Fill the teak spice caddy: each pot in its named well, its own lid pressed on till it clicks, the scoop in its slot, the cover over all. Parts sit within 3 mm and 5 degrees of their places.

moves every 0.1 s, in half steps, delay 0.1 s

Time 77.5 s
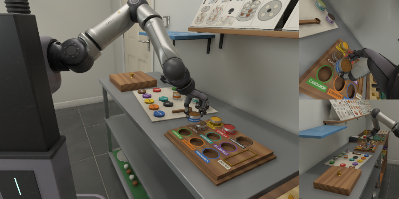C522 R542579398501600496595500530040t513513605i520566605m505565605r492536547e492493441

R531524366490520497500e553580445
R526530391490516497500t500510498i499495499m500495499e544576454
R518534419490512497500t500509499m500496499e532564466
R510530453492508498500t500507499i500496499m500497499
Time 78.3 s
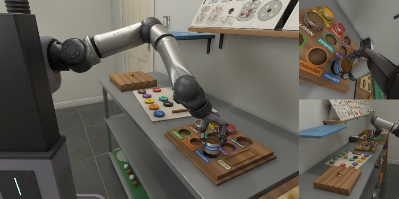C522 R549587373502599488598500518040t513513605i520566605m505565605r492536547e501508432

Rt501512498
Rt500510499m500495499
Rt500509499i499495499m500496499
Rt500507499i500496499
R498496504
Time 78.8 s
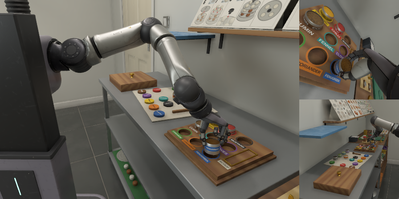C522 R549587373502599488598500518040t513513605i520566606m505565605r492536547e501508432

Rr500500501
Rt501512498i499495499m500495499
R498498502t501514498i499493500m500494499r499500500
Rt501515498m500493499r500500499
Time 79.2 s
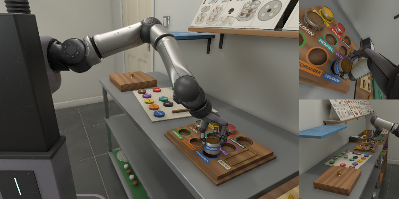C522 R549587374502599488598500518040t513513604i520566605m505565605r492536548e501507432

Rt501514498i499493499
Rt501513498
Rt500508499i499495499m500496499
R498502500t500507499i500496499m500497499
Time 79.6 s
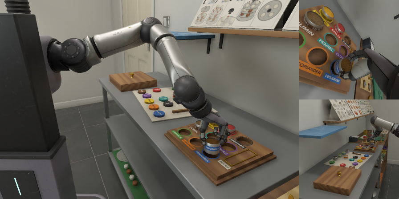C522 R549587374502599488598500518040t513513604i520566605m505565606r492536547e501507432

R496506500t500506499i500497500r500500501
R496508500t500509499i500496500m500496499
R496510500t501512499i499494500m500494499
R498512504t501514498i499493499m500493498
